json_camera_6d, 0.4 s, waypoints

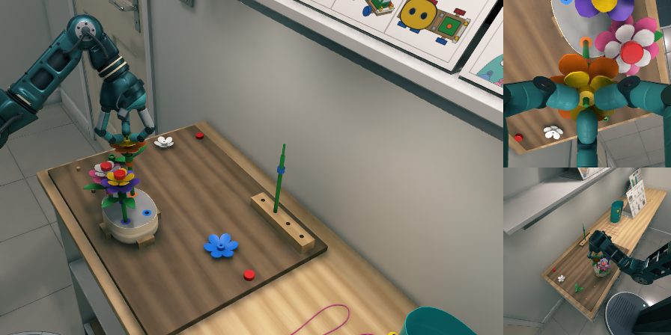R -276 -63 1045, -9 78 62, -95 -25 18, 14, tips 0 -16 137, 14 8 137, -12 7 136. Base. Camera 1634, 7 -79 -61
{"arm": {"position": [-0.276, -0.063, 1.045], "rotation": [-0.290, 0.572, -0.768, -0.953, -0.246, 0.177], "gripper": 0.014, "thumb": [0.000, -0.016, 0.137], "index": [0.014, 0.008, 0.137], "middle": [-0.012, 0.007, 0.136]}, "base": [0.000, 0.000, 0.000]}

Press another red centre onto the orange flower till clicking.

{"arm": {"position": [-0.275, -0.080, 1.031], "rotation": [-0.290, 0.572, -0.767, -0.953, -0.246, 0.177], "gripper": 0.020, "thumb": [0.000, -0.018, 0.137], "index": [0.015, 0.009, 0.137], "middle": [-0.015, 0.009, 0.137]}, "base": [0.000, 0.000, 0.000]}
